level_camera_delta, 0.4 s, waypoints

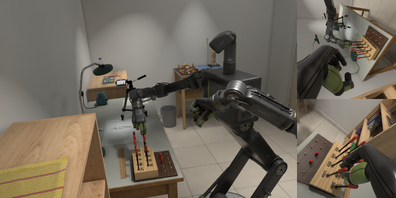R -86 648 1227, 1 100 0, 11 0 -99, 4, tips 15 35 125, 24 55 125, 6 54 125, -10 43 56, -22 42 51. L 148 436 863, -67 74 -4, 4 -2 -100, 10, tips 18 -29 106, 18 -64 108, 7 -44 74, -10 -40 66, -21 -39 60. Base. Camera 837, -3 34 94, 100 8 0

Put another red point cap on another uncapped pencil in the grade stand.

R500500500500500500518t500490500i501511500m500512500r500499501l501499501 L500500500500500500501t500500500i500500500m500501500r500500500l500500500 B500500500
